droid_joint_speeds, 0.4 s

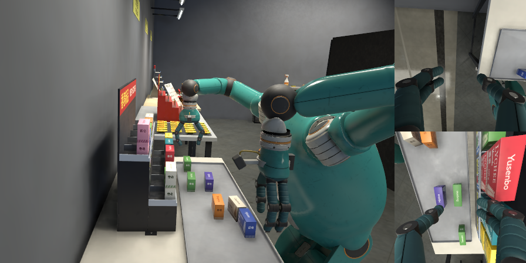R joints 98 95 -65 121 106 -90 52, 407 -314 951, -4 1 -100, 100 -3 -4, 62, tips 0 -40 146, 12 39 147, -12 39 147. L joints 72 136 -51 128 -59 76 -71, 302 437 992, 0 0 -100, 1 -100 0, 62, tips 0 40 145, 12 -39 146, -12 -39 146. Torso joints 411. Base. Camera 524 1018 1293, -11 -97 -21, -99 10 6

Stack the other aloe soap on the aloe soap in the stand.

[-0.46, 0.09, -0.20, 0.15, -0.28, 0.44, -0.05, 0.51, 0.000, 0.000, 0.000, 0.000, 0.000, 0.000, 0.000, 0.000, 0.000, 0.00, 0.00, 0.00, 0.00, 0.00, 0.00, 0.00, 0.51, 0.000, 0.000, 0.000, 0.000, 0.000, 0.000, 0.000, 0.000, 0.000, 0.000, 0.000, 0.000, 0.000]
